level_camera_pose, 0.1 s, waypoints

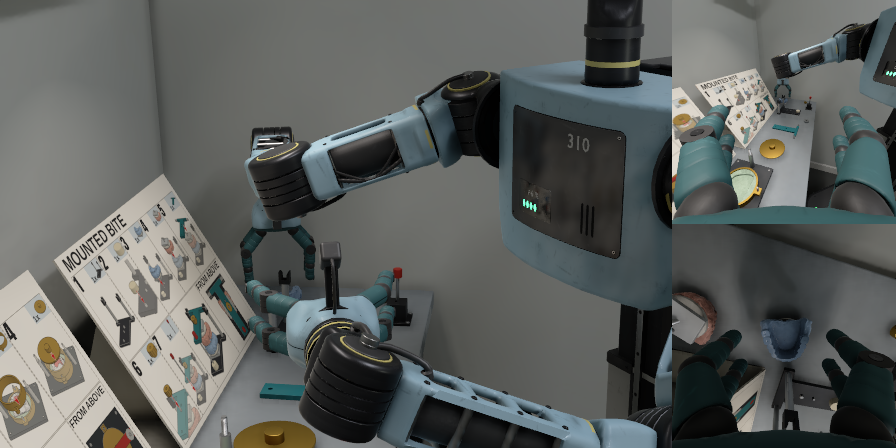R -119 608 1666, 0 100 0, 100 0 9, 88, tips 19 -52 131, 19 52 131, -19 53 131, -19 -51 131. L -26 380 946, -12 7 99, 99 0 12, 112, tips 19 66 131, 19 -66 131, -19 -66 131, -19 66 131. Base. Camera 679, -1 30 95, 100 3 0
R470652667500600500600500509088t500500500i500500500m500500500r500500500 L493595487488507599599500512112t500500500i500500500m500500500r500500500 B500500500

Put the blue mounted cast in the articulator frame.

R470653667500600500600500510086t500502500i500498500m500498500r500501500 L494595487488507599599500512112 B500499500
